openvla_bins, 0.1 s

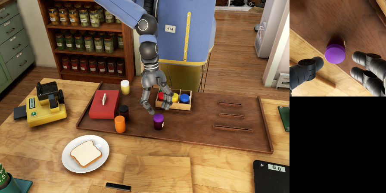R 61 50 1109, 17 91 38, 85 -33 41, 48, tips 0 -36 176, 15 35 179, -15 34 178. Base. Camera 1714, -3 -78 -62

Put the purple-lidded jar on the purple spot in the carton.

128 132 128 128 128 128 80 128 128 128 128 128 128 128 128 128 128 128 128
